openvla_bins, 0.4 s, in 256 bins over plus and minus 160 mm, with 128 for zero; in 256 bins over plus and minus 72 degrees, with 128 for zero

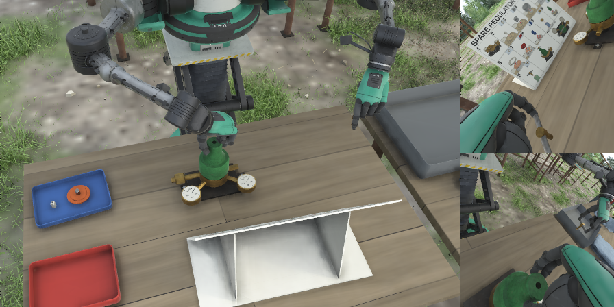R -38 -22 1089, -5 64 76, 75 -48 45, 37, tips 14 19 124, 24 71 126, 5 70 126, -10 43 56, -22 42 50. L 349 -105 1206, -4 64 77, 32 -72 62, 43, tips 15 -8 124, 15 -86 125, 6 -45 63, -10 -43 56, -22 -42 51. Base. Camera 982, 4 -64 -76

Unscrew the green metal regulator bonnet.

128 127 129 124 183 192 123 128 127 128 128 133 128 129 133 128 128 127 132 128 126 131 128 128 128 128 128 128 73 128 128 128 128 128 128 128 128 128 128 128 128 128 128 128 128 128 128
